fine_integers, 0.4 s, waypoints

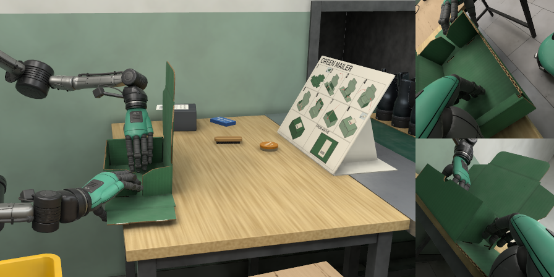R 405 -185 757, 57 41 -71, 58 41 70, 69, tips 15 4 124, 21 88 126, 4 88 125, -12 89 122, -27 89 109. L 489 54 774, 4 13 -99, 20 97 13, 96, tips 15 12 123, 20 -101 126, 4 -105 125, -13 -107 121, -27 -102 104. Base. Camera 231 -1189 1211, 34 89 -29, 93 -36 0
40488,-18457,75743,11978,23389,9624,6870,1484,416,12432,2122,8764,12578,393,8809,12548,-1237,8855,12168,-2692,8927,10915,48947,5435,77439,3160,30949,2057,9600,1510,1227,12299,2046,-10117,12562,389,-10516,12469,-1258,-10710,12135,-2712,-10186,10356,0,0,0

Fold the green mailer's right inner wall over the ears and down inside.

40473,-18489,77802,11846,23516,9682,6657,1502,665,12432,2125,8699,12570,390,8793,12546,-1239,8839,12167,-2737,9006,10898,48877,5591,76774,3168,30960,2488,9600,1520,1226,12304,2060,-10491,12436,400,-10763,12571,-1247,-10626,12162,-2771,-10418,10238,2,-16,-7
